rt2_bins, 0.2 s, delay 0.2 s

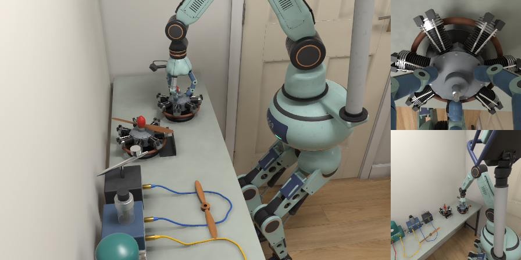R 373 -157 892, 0 0 -100, -62 -78 0, 50, tips 0 -33 146, 29 16 147, -29 16 146. Base. Camera 762 1075 1618, -28 -77 -57, -94 35 0

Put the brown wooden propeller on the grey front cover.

0 131 146 144 128 128 150 164 128 128 128 128 128 128 128 128 128 128 128 128
